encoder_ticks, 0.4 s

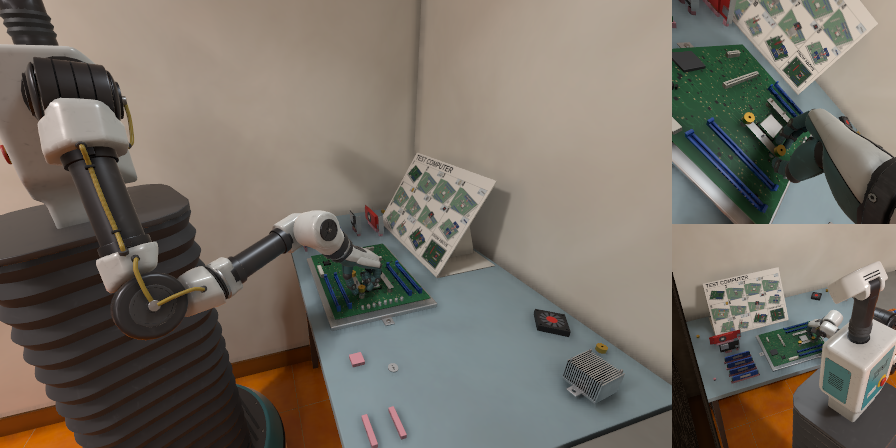R joints -8 27 108 13 -62 21, 419 -370 57, 3 -2 -100, 98 -18 3, 21, tips 15 29 124, 24 64 125, 7 65 126, -10 40 65, -22 39 58. Torso joints 424. Base. Camera -21 -825 510, 58 71 -41, 76 -65 -6
1960,2350,3277,2193,1345,2286,21,15,29,124,24,64,125,7,65,126,-10,40,65,-22,39,58,424,0,0,2048

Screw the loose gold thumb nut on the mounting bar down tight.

1994,2529,3210,2726,1381,1724,21,15,29,124,24,64,125,7,65,126,-10,40,66,-21,39,60,424,0,0,2048
